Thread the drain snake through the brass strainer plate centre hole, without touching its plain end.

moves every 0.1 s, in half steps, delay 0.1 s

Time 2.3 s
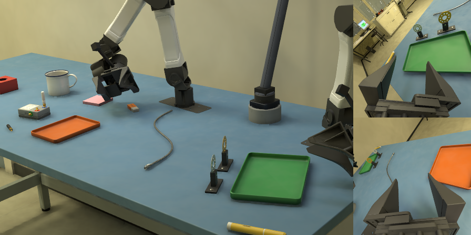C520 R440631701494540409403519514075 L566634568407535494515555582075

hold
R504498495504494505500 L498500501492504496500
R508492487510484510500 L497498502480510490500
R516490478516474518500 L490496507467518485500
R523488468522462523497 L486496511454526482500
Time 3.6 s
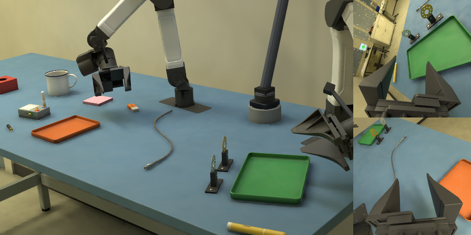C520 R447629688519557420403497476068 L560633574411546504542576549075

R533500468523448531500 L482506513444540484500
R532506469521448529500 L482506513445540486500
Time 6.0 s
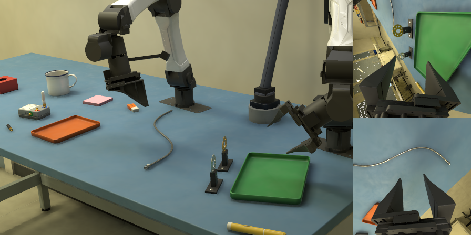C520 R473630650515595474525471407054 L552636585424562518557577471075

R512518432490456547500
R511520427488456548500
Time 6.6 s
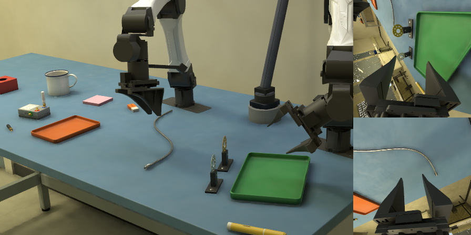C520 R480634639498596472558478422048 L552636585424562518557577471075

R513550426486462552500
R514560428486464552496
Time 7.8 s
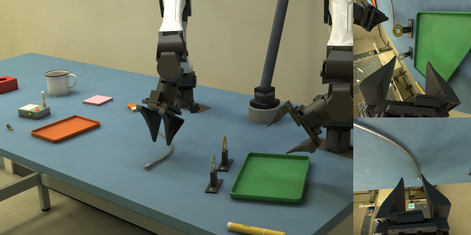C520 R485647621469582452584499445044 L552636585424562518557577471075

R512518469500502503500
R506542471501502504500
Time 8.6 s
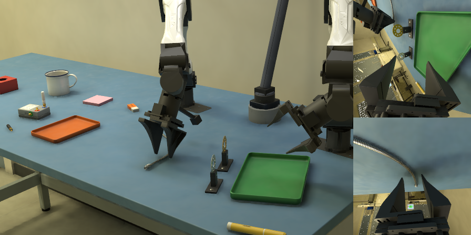C520 R485655618469583453584501446044 L552636585424562518557577471075

R488534497501502504460
R488534497501502504460
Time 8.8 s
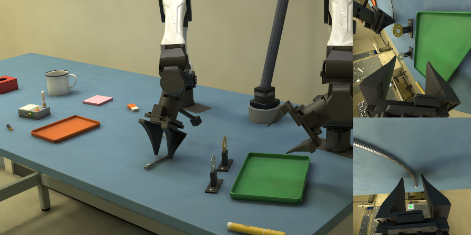C520 R485655618469583453584501445044 L552636585424562518557577471075

R489534498501502504461
hold
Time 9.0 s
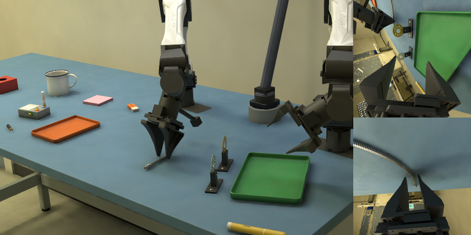C520 R486655616469582452584500446017 L552636585424562518557577471075

R487532509
hold
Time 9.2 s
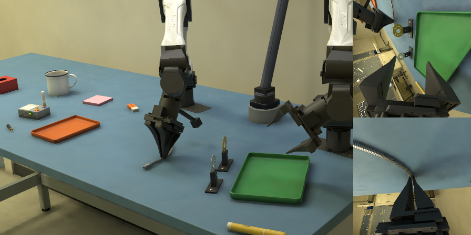C520 R486655616469582451584499446005 L552636585424562518557577471075

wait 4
R490516507502498503500
R496488501497486502500
R499468498492474503500
R502454496491460504500
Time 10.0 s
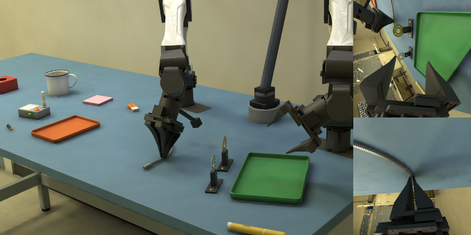C520 R485655616469581451584500446005 L552636585424562518557577471075

R502444496488448504500
R504436492486442505500
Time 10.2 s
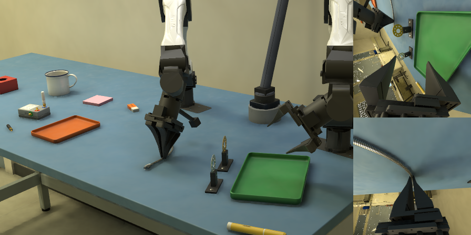C520 R486655616471581449587500451004 L552636585424562518557577471075

R506434488485436506500
R507438485483434507500
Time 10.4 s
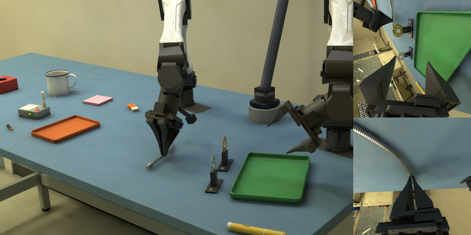C520 R486652617476581446592500460004 L552636585424562518557577471075

R509440481484434509500 L496492491484506499500
R510436473480434510500 L494490499482512499500
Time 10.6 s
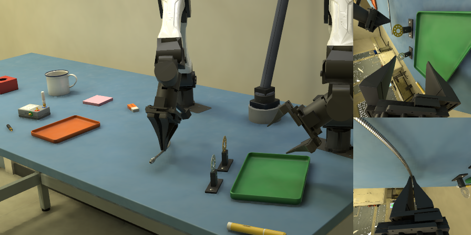C520 R486648616483579441596501472004 L552636585424562518557577471075

R511436472480432510500 L491486504473522497500
R513440478482432509500 L484486505463530500500
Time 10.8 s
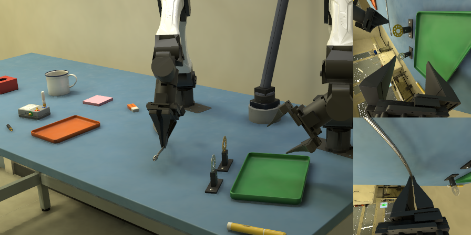C520 R486646615489578438599502485004 L552636585424563518556577470075

R513452481485432506500 L481488504454538502500
R515470479489432506500 L479492508450542502500
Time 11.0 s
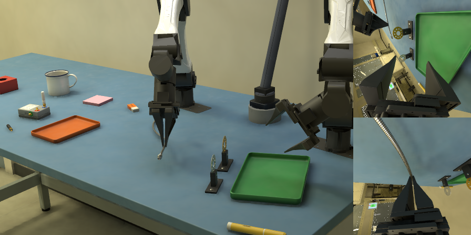C520 R487645615497577437600503499004 L551635586425564519555575463075

R515480479489432506500 L481502511448546501500
R517482480489432506500 L482510516448546501500
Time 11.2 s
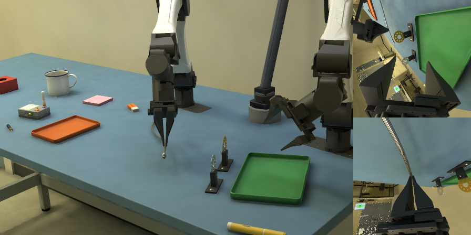C520 R487645615504577436599504512004 L550635588427565521551572453075

R517488483489430506500 L483518515450546502500
R518496487492430506500 L482520513450544502500
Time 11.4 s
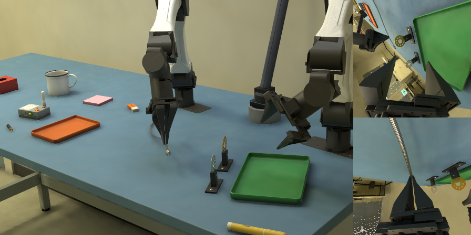C520 R488643613512575435597506525004 L548635590429566523544568441075

R517500490494432505500 L484524512451544504500
R517502490494432505500 L484526512451544504500
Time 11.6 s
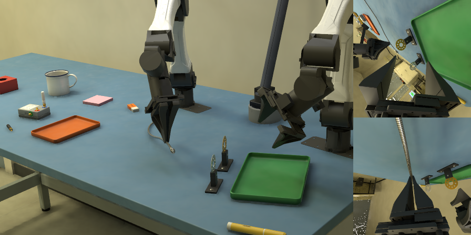C520 R489642612519574435592509538004 L546635591430568523537562431075

R518504491494432505500 L482526509452544506500
R518504494492432503500 L479524505450544507500
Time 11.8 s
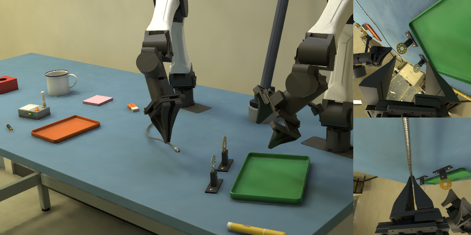C520 R489642612527573437586511549004 L545637593432569524529556422075

R519506496492430503500 L478524504450544510500
R519506499492432503500 L477526502448544511500
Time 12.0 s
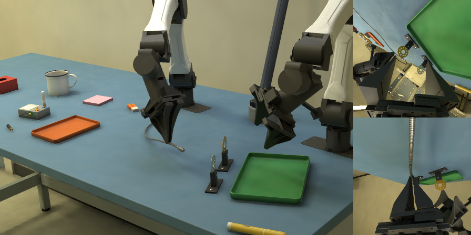C520 R490642611534573440579513560004 L544638595433570525520549415075

R517508500492432503500 L477524502448544511500
R518508501492432503500 L474524502448542514500
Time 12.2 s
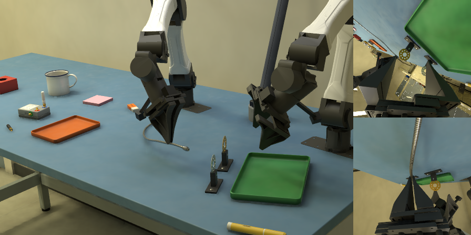C520 R491642610541572444570515570004 L542639596434571525510541409075

R517508503492434503500 L473524500448542514500
R515510504494440502500 L470522500447542516500
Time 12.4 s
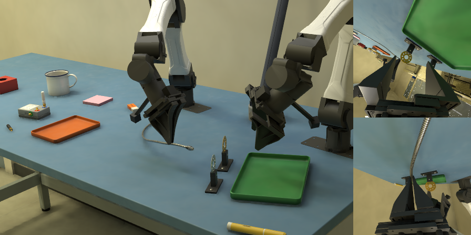C520 R492642610547572449559517579004 L541641597435572525500532405075

R519506506494452502500 L470522497449540515500
R528502507497468502500 L471518494452536516500
